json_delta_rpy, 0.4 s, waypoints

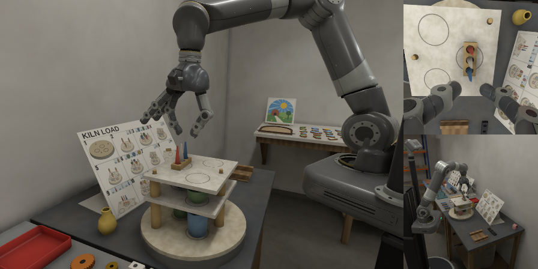R 372 424 302, 6 2 -100, 87 49 6, 26, tips 0 -26 176, 30 122 159, 0 23 178, -30 121 160. Base. Camera -150 767 441, 77 -59 -24, -60 -80 2

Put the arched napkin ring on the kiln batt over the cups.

{"arm": {"position": {"x": 0.3, "y": 0.2, "z": 16.8}, "rotation": {"roll": -0.2, "pitch": 0.1, "yaw": 0.0}, "thumb": {"thumb_x": 0.0, "thumb_y": -0.2, "thumb_z": 0.0}, "index": {"index_x": 0.0, "index_y": 2.5, "index_z": -2.1}, "middle": {"middle_x": 0.0, "middle_y": -0.3, "middle_z": 0.1}, "ring": {"ring_x": 0.0, "ring_y": 2.6, "ring_z": -2.2}}, "base": {"forward": 0.2, "left": 0.0, "turn_left": 0.0}}
